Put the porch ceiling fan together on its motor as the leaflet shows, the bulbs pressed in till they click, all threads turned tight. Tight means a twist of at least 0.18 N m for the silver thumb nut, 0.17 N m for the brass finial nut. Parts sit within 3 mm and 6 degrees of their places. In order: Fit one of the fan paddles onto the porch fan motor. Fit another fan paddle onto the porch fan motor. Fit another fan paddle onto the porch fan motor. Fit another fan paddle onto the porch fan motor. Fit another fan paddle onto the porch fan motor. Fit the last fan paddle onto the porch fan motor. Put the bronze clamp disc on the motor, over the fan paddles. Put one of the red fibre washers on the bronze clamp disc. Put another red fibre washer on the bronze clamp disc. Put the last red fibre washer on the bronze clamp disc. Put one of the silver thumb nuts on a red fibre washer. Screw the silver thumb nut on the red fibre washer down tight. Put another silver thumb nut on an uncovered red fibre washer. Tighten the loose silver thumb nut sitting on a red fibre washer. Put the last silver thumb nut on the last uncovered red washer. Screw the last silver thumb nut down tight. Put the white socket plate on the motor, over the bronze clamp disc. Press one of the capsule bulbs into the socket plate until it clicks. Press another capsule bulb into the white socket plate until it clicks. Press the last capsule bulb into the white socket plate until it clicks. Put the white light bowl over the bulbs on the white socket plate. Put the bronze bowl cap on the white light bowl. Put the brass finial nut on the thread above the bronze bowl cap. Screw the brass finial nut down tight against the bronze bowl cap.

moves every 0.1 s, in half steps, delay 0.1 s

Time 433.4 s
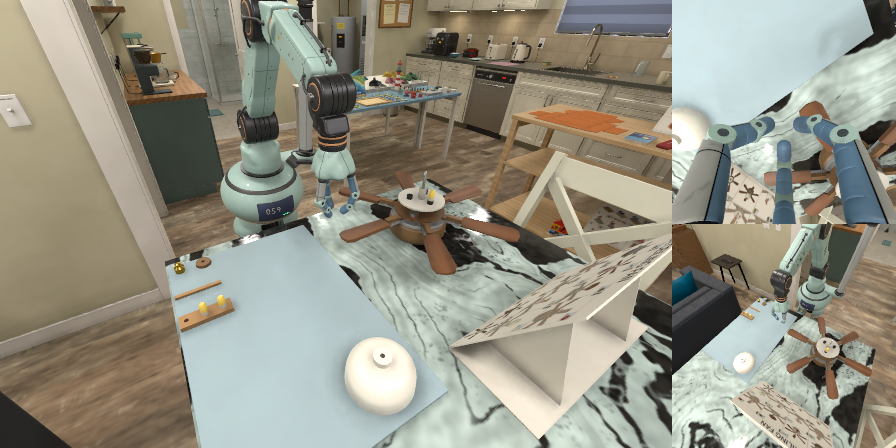C535 R495599398501600500561499579026t500479646i518510646m482511646e457506470

R392524441500536502500
R394522440498536500500
R392524439498538500500
R392524441499536502500
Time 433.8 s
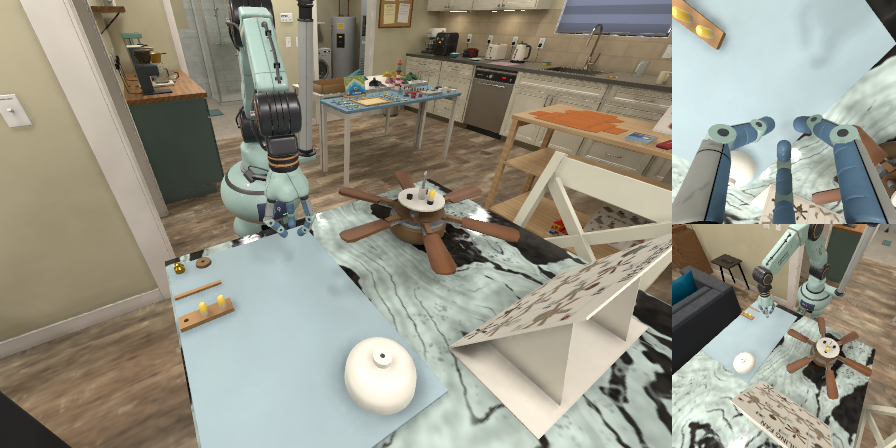C535 R472604385501600500581499559026t500479646i518510646m482511646e450508463

R392524441500536502500
R394522440500536500500
R394522440498536500500
R393524443499536502500
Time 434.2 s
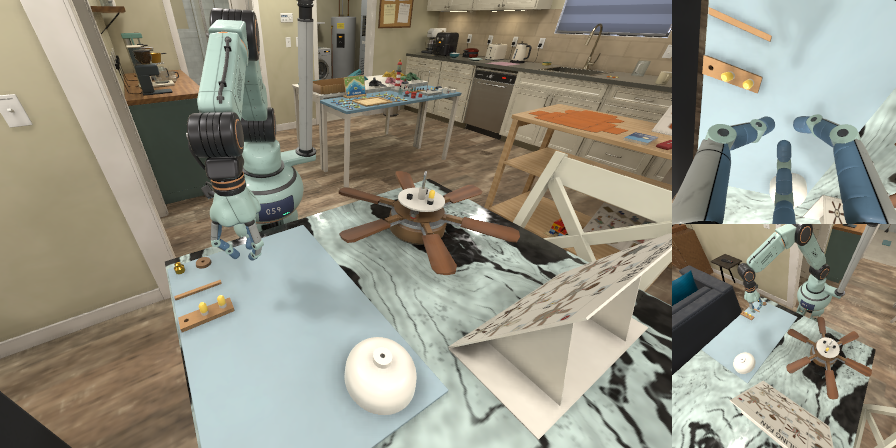C535 R448609372501600501594499534026t500479646i518510646m482511646e442514453

R400532447499534502500
R413544452498530500500
R437552464498522500500
R471554483
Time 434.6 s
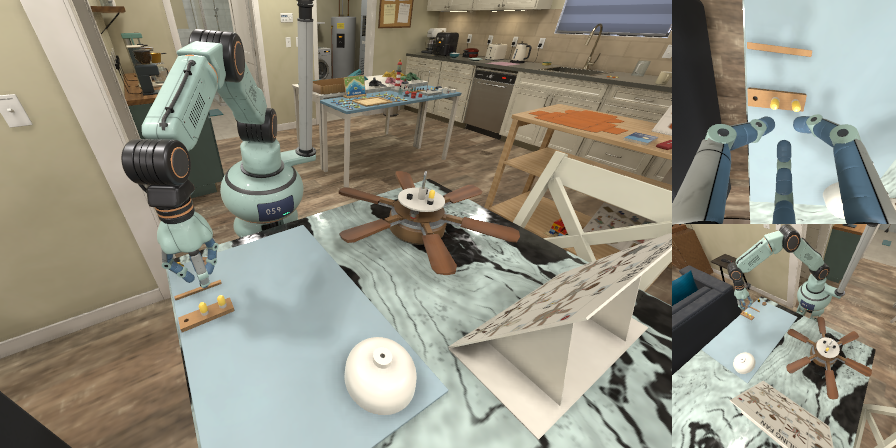C535 R427618361501600500599499510026t500479646i518510646m482511646e433524443

R495540497499502502500
R502518501
hold
hold
